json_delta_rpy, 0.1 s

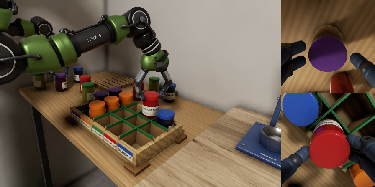R 436 -312 138, 0 0 -100, -82 57 0, 46, tips 0 -31 145, 12 32 147, -12 32 147. L 362 241 94, 0 1 -100, 95 30 0, 61, tips 0 40 145, 12 -38 146, -12 -39 146. Base. Camera -22 -689 380, 67 63 -38, 70 -71 5

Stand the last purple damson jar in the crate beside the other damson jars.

{"right": {"position": {"x": -0.1, "y": -0.1, "z": -2.6}, "grip": 0.25}, "left": {"position": {"x": 0.0, "y": 0.1, "z": -1.3}}}
